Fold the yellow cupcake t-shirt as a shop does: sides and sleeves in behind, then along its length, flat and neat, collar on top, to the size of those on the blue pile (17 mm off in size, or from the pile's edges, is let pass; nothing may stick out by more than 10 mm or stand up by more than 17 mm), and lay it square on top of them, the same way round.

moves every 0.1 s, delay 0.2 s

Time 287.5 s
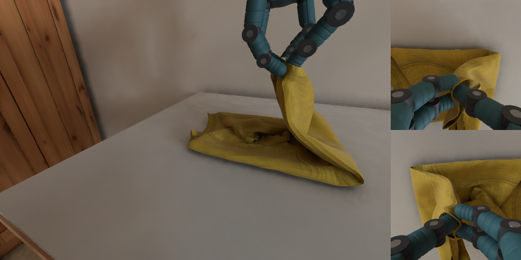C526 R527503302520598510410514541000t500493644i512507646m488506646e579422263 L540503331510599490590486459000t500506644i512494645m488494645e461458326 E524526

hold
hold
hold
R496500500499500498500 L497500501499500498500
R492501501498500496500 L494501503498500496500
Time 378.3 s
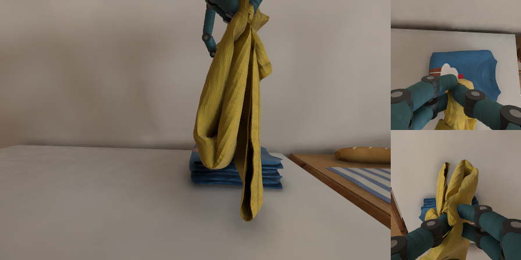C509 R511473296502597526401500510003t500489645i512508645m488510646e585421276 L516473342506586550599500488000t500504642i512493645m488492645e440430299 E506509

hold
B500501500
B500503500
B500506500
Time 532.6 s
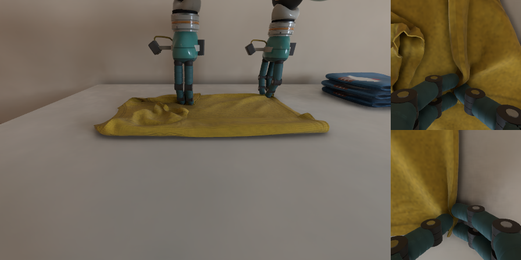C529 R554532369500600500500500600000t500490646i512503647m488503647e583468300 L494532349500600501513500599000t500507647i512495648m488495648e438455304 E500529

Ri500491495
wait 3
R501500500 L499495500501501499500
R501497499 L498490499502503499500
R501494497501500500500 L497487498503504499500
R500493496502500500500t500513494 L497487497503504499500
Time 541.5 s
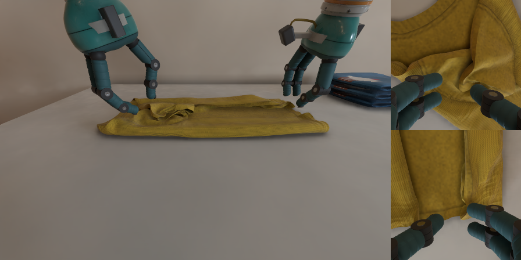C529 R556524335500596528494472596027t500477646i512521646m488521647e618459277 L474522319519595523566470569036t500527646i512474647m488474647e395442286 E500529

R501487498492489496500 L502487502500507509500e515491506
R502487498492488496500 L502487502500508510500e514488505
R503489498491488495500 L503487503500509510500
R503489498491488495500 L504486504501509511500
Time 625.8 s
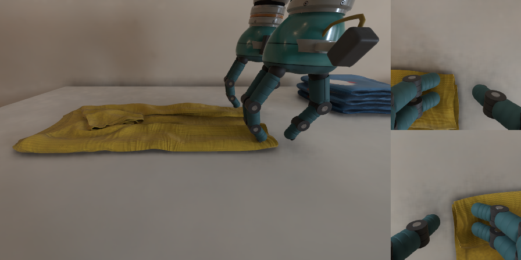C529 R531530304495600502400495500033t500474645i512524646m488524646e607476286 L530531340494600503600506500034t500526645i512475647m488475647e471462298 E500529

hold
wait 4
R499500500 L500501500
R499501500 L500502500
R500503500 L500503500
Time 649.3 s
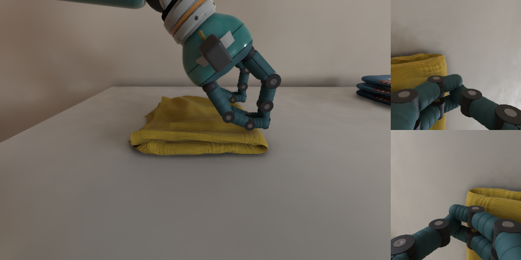C529 R524525303564576496424565500000t500497644i512501645m488500646e548438300 L524526333564577503577436500000t500502644i512498646m488499645e420475300 E500529

R500512499m500495498e497508502 L500513499t500486492i500511494m500510494
R500503500t500511494i500492496m500490495e500503501 Li500511494m500511494
R500500500t500514492i500490494m500488494
Lm500510495
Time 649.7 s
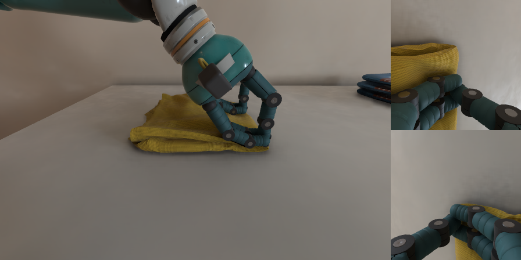C529 R524530300565576496424565500000t500497644i512502646m488501646e546440300 L524530331564576503577436500000t500502644i512498646m488499645e419478300 E500529

Rt500513493i500490495
Ri500491496
R501501500
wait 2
R500501501
R500503501 L500503500
R500504500 L500505500
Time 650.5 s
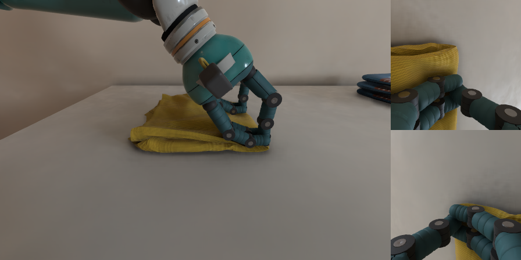C529 R524530300564576495424565500000t500497644i512501645m488500646e546440300 L524530331564577503577436500000t500502644i512499645m488499645e419478300 E500529

R500505500 L500506500i500510495
R501505500t500513493 L500507500
R501505500 L500508500
R501506500 L500508500
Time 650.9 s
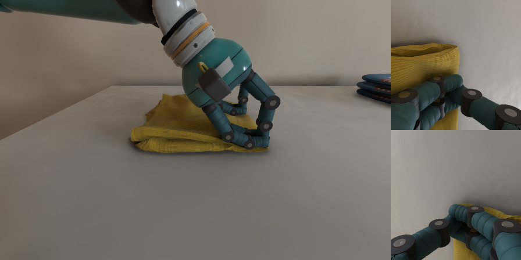C529 R524531301564576496424565500000t500497644i512501645m488499645e546441301 L524531331565576503576435500000t500502644i512499645m488500645e419479300 E500529

L500509500
R502506500
L501510500
R502506501
hold
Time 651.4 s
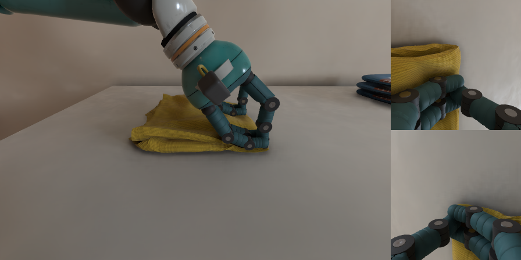C529 R524531301564576496424564501000t500497644i512500645m488498645e546442301 L524532331564576503576435500000t500502644i512500645m488501645e419479300 E500529

R502506500
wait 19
R502504500 L500507500
R501493500 L499496501
R499482501 L497484503
R492481500e495488496 L491481508
R484486499e486491495 L485485512
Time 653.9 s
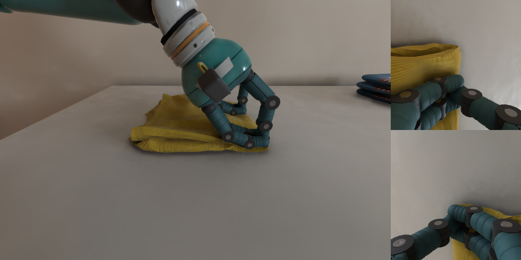C529 R524530300564577496423564500000t500497644i512500645m488499645e546441300 L524531331564577503577436500000t500502644i512500645m488500645e419478300 E500529

R477494500 L478495517
R474503501i500491495 L475503520499500500500
R481513500500499500500 L481512516
R491520500t500507497i500496498m500496498 L490521508t500495498i500503499m500502499
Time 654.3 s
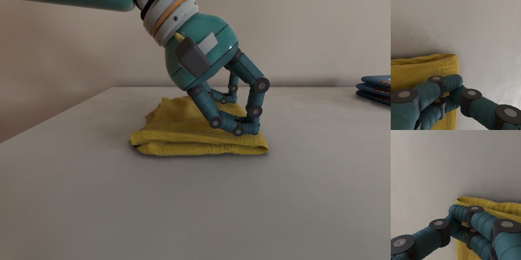C529 R518525300565576496424565500000t500497644i512501645m488500645e542439299 L518526336564577503577436500000t500502644i512499645m488500645e415476299 E500529

R497515500t500511494i500493496m500491495 L497516503t500486493i500510495m500509495
Rt500513493i500491495m500489494 Lt500486492
hold
Rt500513493
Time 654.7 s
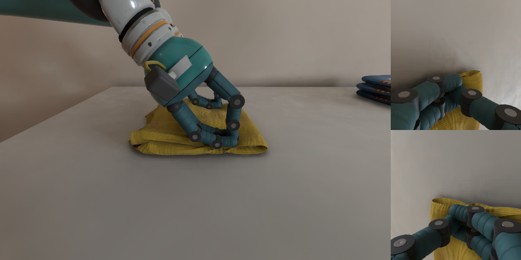C529 R512531300565576496424565500000t500497644i512501645m488500646e536444299 L512532340564577502577436500000t500502644i512498646m488499645e413480297 E500529

hold
R500503500 L500504500
R500505500 L500507500
R500505500 L500507500
R500505500 L500507500
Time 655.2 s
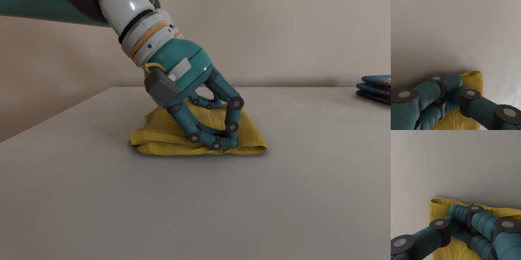C529 R512531300565576496424565500000t500498644i512501645m488500645e536445299 L512532340564577503577436500000t500501644i512499645m488500645e413480298 E500529

R500506500 L500509500
L500509500
R501506501 L500509500
R501506501
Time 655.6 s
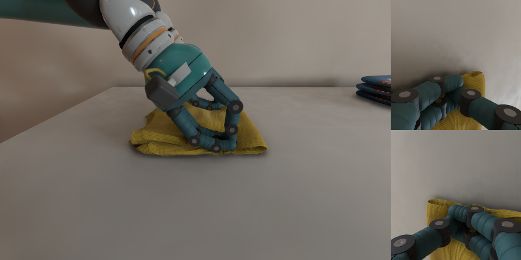C529 R512532300564576497424565500000t500497644i512500645m488498645e536445299 L512533341564577503577436500000t500501644i512499645m488501644e413481298 E500529

R501506500 L501510500
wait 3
R500493501 L499496500
R498482501 L497485500
R491480500m500491495 L492482500
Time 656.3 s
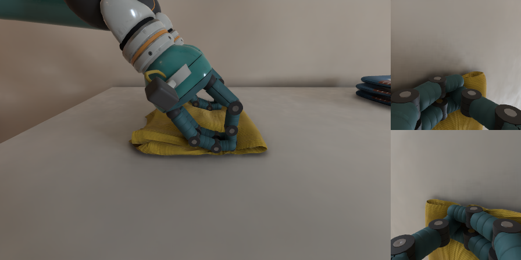C529 R512532301564577497423564500000t500497644i512500644m488498645e536446299 L512533341564577503577436500000t500502644i512500645m488502644e414481298 E500529

R484485499 L485484499501500499500t500487493
R476494499 L477493499
R473501500e476507493 L473501499
R480513500e479513495 L479512500500500500500
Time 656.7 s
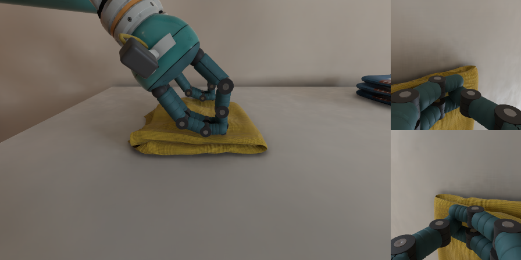C529 R507525300564576496424564500000t500498644i512501645m488500645e535442298 L507526340564577503577436500000t500501643i512500645m488500645e410477297 E500529

R490520500t500507496i500495498m500496497e487516498 L489520500
R497516500t500513493i500491496m500490495 L497516500
hold
hold
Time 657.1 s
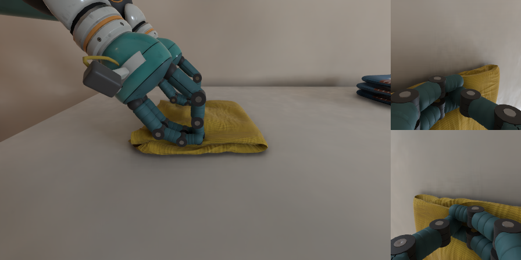C529 R499530300565576496424565500000t500498644i512501645m488501645e526447296 L500531340564576503577436500000t500501643i512500645m488500645e403479293 E500529

Ri500491495
R500501500
R500503500 L500504500
R500504500 L500506500
R500505500 L500507499
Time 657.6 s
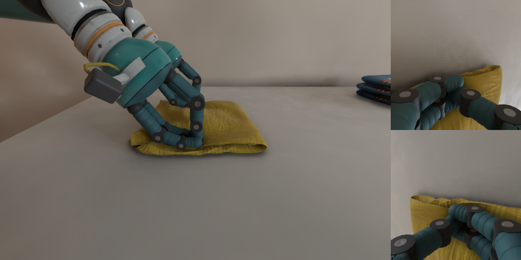C529 R499531300565576496424565500000t500498644i512501645m488500645e526448296 L500532340564577503577436500000t500501643i512500645m488500645e403480293 E500529

R500505500 L500507499
R500505500499501500500m500490495 L501508500
R501506500 L501508500
L500508499
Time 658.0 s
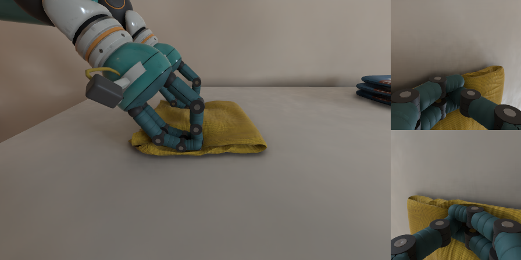C529 R499532300564576496424565500000t500498644i512501645m488498645e526449296 L499533340564576504577436500000t500501644i512500645m488501644e403480293 E500529

R501506500 L500509499
hold
R501506500 L501509499
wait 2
R500493500 L500496499
R498481500500499500500 L498484499
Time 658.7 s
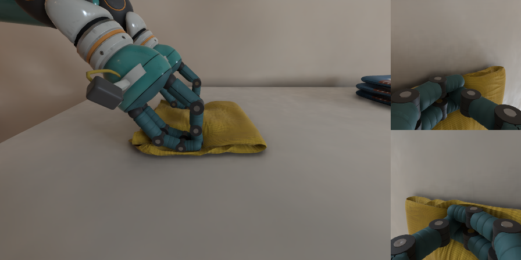C529 R499533300564577496423564500000t500497644i512500644m488497645e526450296 L499533341564577504577436500000t500501644i512500645m488502644e404481293 E500529

R492479500 L493481499
R485484499 L485484499
R477494499 L476493498
R473502499e473509488 L472501498
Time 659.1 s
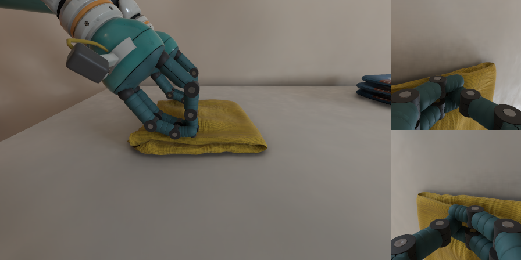C529 R496526300564577496423564500000t500498644i512501645m488499646e526446295 L497527340564577503577436500000t500501643i512500645m488500645e402477293 E500529

R479513499 L480513499
R490520500t500504498i500498499m500499498 L490520499
R498516500t500513493i500491496m500490495 L497516500
Rm500489494 L500506501
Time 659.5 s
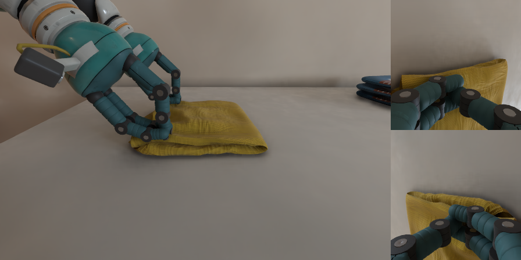C529 R487529300564576496424564500000t500498644i512501645m488499646e517450291 L488530339564577503577436500000t500500643i512500645m488500645e395477288 E500529

R499501500i500490495 L500501500
hold
hold
hold
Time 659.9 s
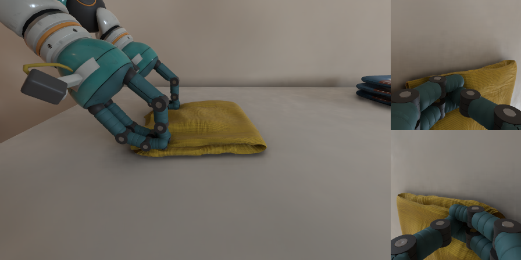C529 R487531300564576496423564500000t500499644i512501645m488500645e515453291 L487532339564577503577436500000t500500643i512500645m488500645e395479288 E500529

R500502500 L500503500
R500504500 L500506500
R500505500 L500507500
R500505500 L500507500
R500505500 L500508500
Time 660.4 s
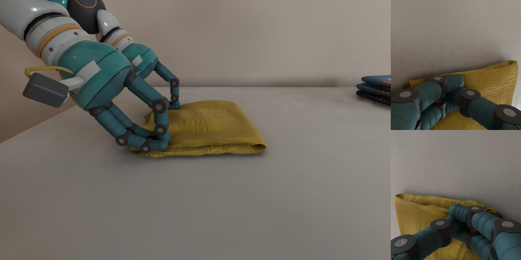C529 R487532300564577496423564500000t500498644i512501645m488499645e515454291 L487533339564577503577436500000t500501643i512500645m488501644e395480288 E500529

R500506501 L500508500
R501506501 L500509500
R501506500
L501509500
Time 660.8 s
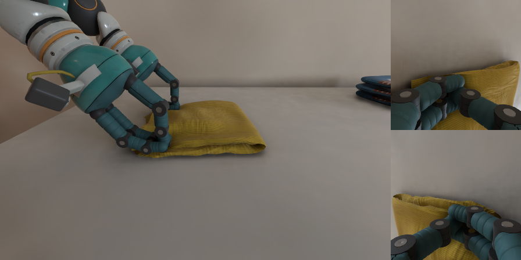C529 R487533300564577496423564500000t500498644i512500645m488497645e515455291 L487533339564577504577436500000t500501644i512501645m488502644e395480288 E500529

R501506501 L501510500
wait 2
R499496501 L499499499
R497486501t500510494i500494497m500495497 L497489499t500490495i500505497m500504498
R495481502500500501500t500497499i500506500m500507500 L495482500499500501500t500504499i500494500m500492501
R494479501500500503500t500479502i500522502m500520501 L494478499500500503500t500521502i500483501m500482502
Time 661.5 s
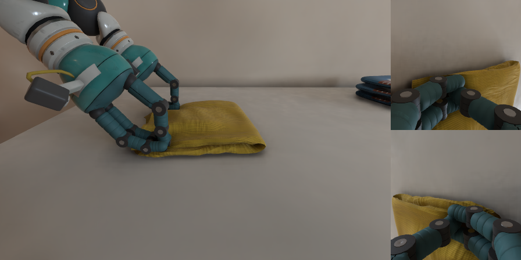C529 R486532300564577496423564500000t500498644i512500645m488498645e515454291 L487533339564577503577436500000t500501644i512501645m488502644e395480288 E500529

R493481501501499507500t500475502i500520501m500526501 L493480498501500507500t500527502i500477501m500477501
R492483502502499511500t500477503i500522502 L492483499501500512500t500526503m500479502
R491485502502499513500m500514501e517480505 L492485499500500514500i500484501m500484501
R491487502501499514500t500495500e518480505 L491487498500500514500
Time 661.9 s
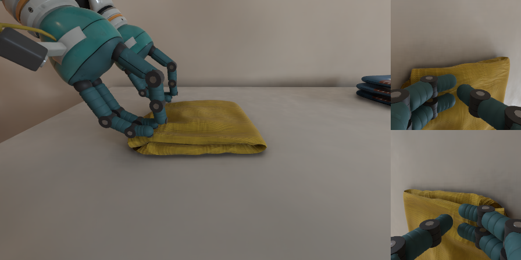C529 R484524300560580497420560500015t500483645i512515646m488514646e517448291 L484525339560580503580440500011t500516645i512488645m488488645e393474288 E500529

R491489501501499514500 L490488498501500514500
R490490501502500514500 L490490498501499514500
R491494502502500512500m500501500 L491494497501499513500
R492496502501499511500 L491496497501500512500
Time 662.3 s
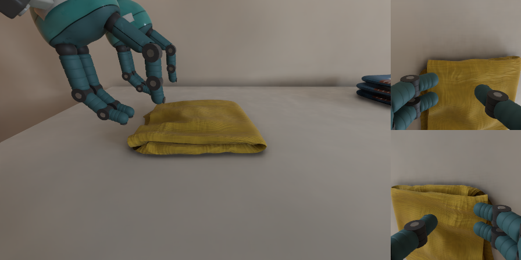C529 R479518301542591500409542500039t500471646i512527647m488527647e525440293 L479518338542591504591458500039t500529645i512473646m488473646e396465290 E500529

R493498501501499510500 L492497498501500510500
R494499501501500508500 L494499498500500508500
R496500501500500505500 L496500499500500505500
hold
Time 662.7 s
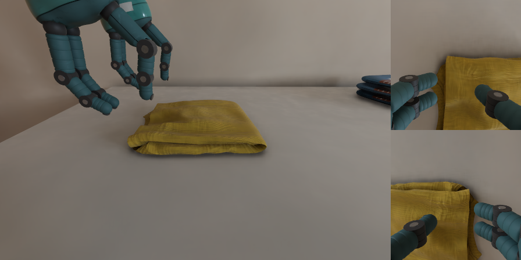C529 R475516302526597503403526499040t500471646i512528647m488528647e532437295 L475516337525597506597475500040t500529645i512472646m488472646e399460292 E500529

R500500500500500500500
R500500500
hold
R500501500502500502500 L500501500501500502500
R500502501504500504500 L500502501503500504500
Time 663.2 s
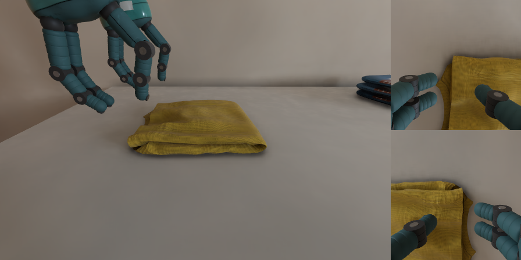C529 R474516302521598503402521500040t500471646i512528647m488528647e533437296 L474516337521598506598479500040t500529645i512472646m488472646e400459293 E500529

R500503502505500505500 L501503502504500505500
R500505501505500506500 L501505502505500506500
R500508501506499507500 L501507502506499507500
R501510502507499507500e510495501 L501510502506499507500
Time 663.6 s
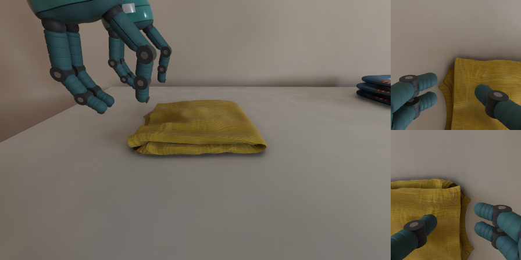C529 R474516303517598508401517500040t500471646i512528647m488528647e535436296 L474517337516598510599484500040t500529645i512472646m488472646e401458293 E500529

R500512502507500507500 L501512502506500507500
R500513501507500507500 L500514501506500507500
R500516501505500507500 L500515501505499507500
R500516501504500507500 L501516501504499507500
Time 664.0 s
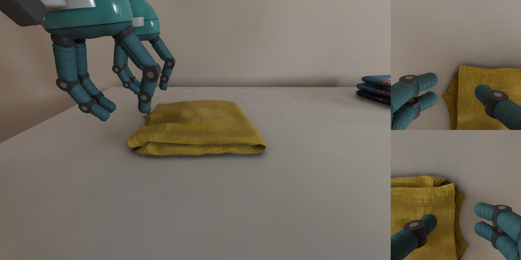C529 R473521303506598518400506501040t500471646i512528647m488528647e539435297 L474521338505598519600495499040t500529645i512472646m488472646e404458295 E500529

R500517501504500506500 L501517501503500506500
R500516501503500505500 L501516500502500504500
R500511500501500503500 L500510500501500502500
hold
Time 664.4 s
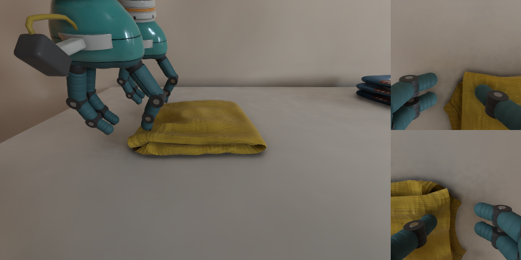C529 R473527304496597525400496501040t500471646i512528647m488528647e542437298 L474528339495597525600505500040t500529645i512472646m488472646e409460297 E500529

hold
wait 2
R500500501
R500499501
hold
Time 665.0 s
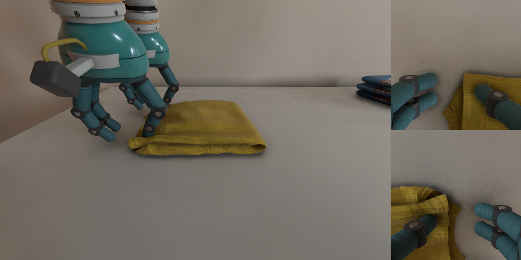C529 R473530304494596526400493501040t500471646i512528647m488528647e542439299 L474531339494596525600507500040t500529645i512472646m488472646e410462298 E500529

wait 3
R500501500 L500501500
hold
R500502500 L500501500
L500501500
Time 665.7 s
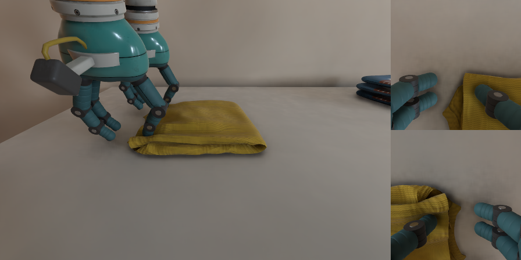C529 R473530304494596526400493501040t500471646i512528647m488528647e543439299 L474531339494596526600506500040t500529645i512472646m488472646e409462298 E500529

R500501500 L500502500
R500501500
R500502500
hold
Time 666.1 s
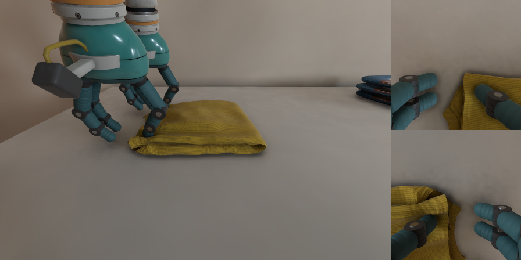C529 R473531304494596526400493501040t500471646i512528647m488528647e542439299 L474531339494596525600506500040t500529645i512472646m488472646e410462298 E500529

hold
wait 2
R500501499 L500501499
R500501498 L499501498
R500500497 L499501497
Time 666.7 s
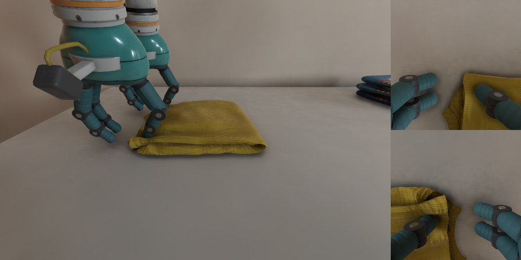C529 R473531304494596526400493501040t500471645i512528647m488528647e542439299 L474532339494596526600506500040t500529645i512472646m488472646e409462298 E500529

R500500497 L499501497
R500501498t500499500 L500501498
R501501498 L500501498
R501501498 L500501497
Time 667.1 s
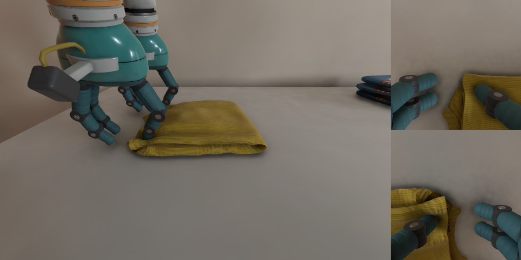C529 R473531303494596526400493501040t500471645i512528647m488528647e542439299 L474532338494596526600506500040t500529645i512472646m488472646e409462297 E500529

R500501498 Lt500500501
R500501497 L499501498
L499501498
L500501499500500501500
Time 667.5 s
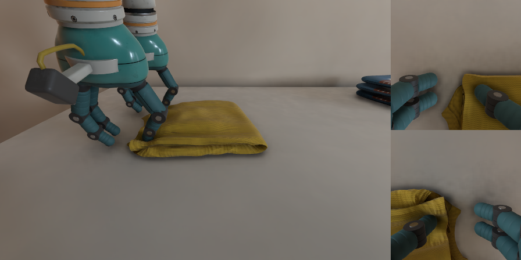C529 R473531302494596526400493501040t500471645i512528647m488528647e542439299 L474532337494596526600506500040t500529646i512472646m488472646e408462297 E500529

hold
hold
L499501500
Lt500501500
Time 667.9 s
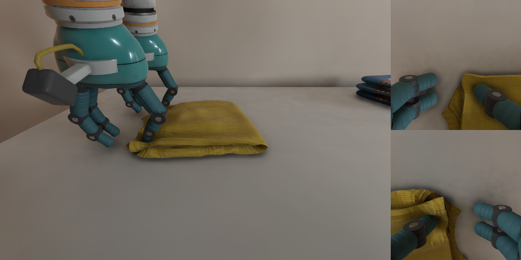C529 R473531302494596526400493500040t500471645i512528647m488528647e542439299 L474532336494596526600507500040t500529646i512472646m488472646e409462297 E500529

hold
L500499500500500499500
L500495500499500496500
L500490500498500493500
L500488499497500490500
L500489498496501489500
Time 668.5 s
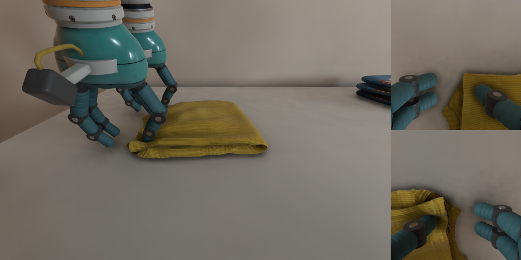C529 R473531302494596526400493500040t500471645i512528647m488528647e542439299 L474530336497597525600503500040t500529646i512472646m488472646e407462297 E500529

L501493498496501488500
L502495497496501487500
Rt500500501 L503497495495501486500
L503498494495502486500
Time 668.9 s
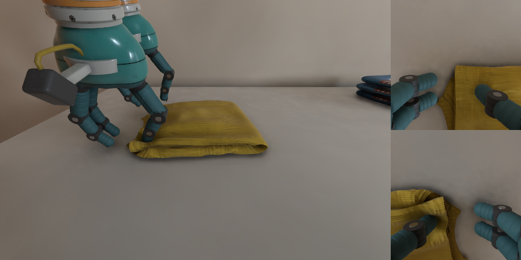C529 R473531302494596526400493500040t500471645i512528647m488528647e542439299 L475526335514597519599485499040t500529646i512472646m488472646e400462293 E500529

L503499494495502486500
L503499494495501487500
L503500495496501488500
Rt500499500 L502503496496501489500
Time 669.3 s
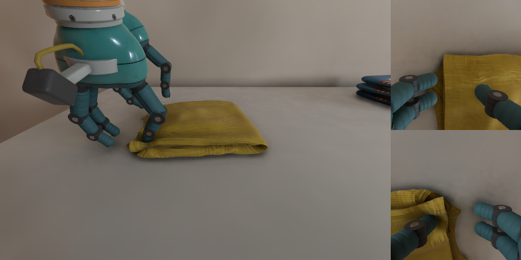C529 R473531302494596526400493501040t500471646i512528647m488528647e542439299 L477525332535593512594465499040t500529646i512472646m488472646e393465288 E500529

L502509497496501491500
L501512498497501493500
hold
Rt500499500 L500502500
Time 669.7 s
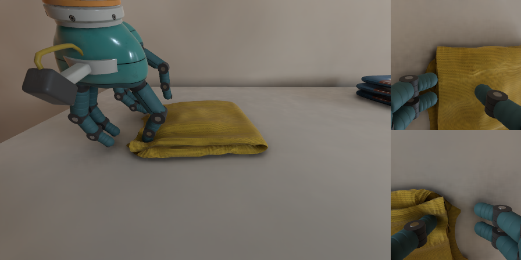C529 R473531302494596526400493501040t500471646i512528647m488528647e542439299 L478527331548587506588452500040t500529646i512472646m488472646e389469285 E500529

L500500500
hold
L500501500
L500502500
L500503500
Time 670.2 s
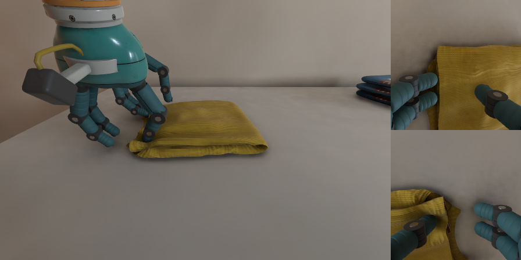C529 R473531302494596526400493501040t500471646i512528647m488528647e542439299 L478529331550587505587450500040t500529646i512472646m488472646e389471284 E500529

Rt500500499 L500503500
L500503500
L500503500
L500504500
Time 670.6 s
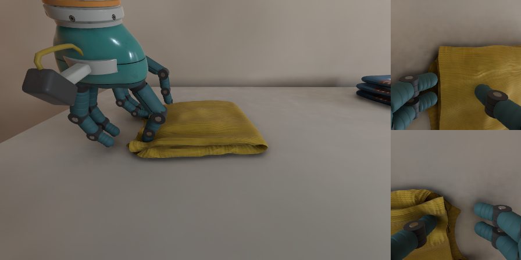C529 R473531302494596526400493501040t500471645i512528647m488528647e542439299 L478530330550587505587450500040t500529646i512472646m488472646e389471284 E500529

L500504500
Rt500499501
L500503500
Lm500497501
hold
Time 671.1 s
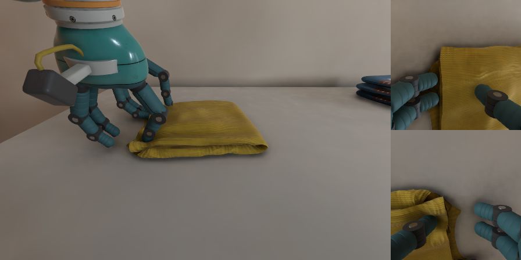C529 R473531302494596526400493500040t500471645i512528647m488528647e542439299 L478531331550587505587450500039t500529646i512473646m488474646e389472284 E500529

Lm500496502
Li500498501m500495502
hold
Lm500494502
R501500499t500500501
R501500498 Lm500494502
R500500498 Li500498501m500493502
R500501498
R500501498 Lm500493502
